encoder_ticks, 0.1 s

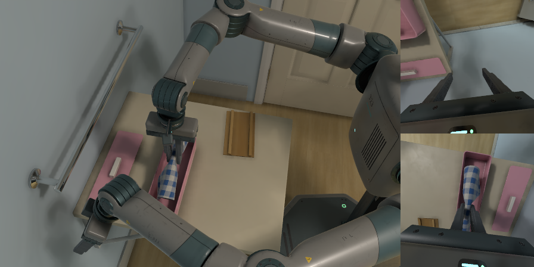R joints 103 15 -99 83 -77 87 -10, 652 -22 111, -1 -1 -100, 97 -24 -1, 17. L joints 92 27 -89 65 78 -67 27, 874 189 93, 46 -12 -88, 24 97 0, 92. Torso joints 583. Base. Camera 616 648 1057, -3 -62 -78, -100 3 2
3220,2216,923,2987,1173,3034,1934,17,3094,2352,1034,2793,2940,1289,2355,92,583,0,0,2048

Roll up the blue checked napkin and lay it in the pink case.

3218,2206,925,2980,1171,3030,1937,11,3094,2352,1034,2793,2940,1290,2356,92,583,0,0,2048
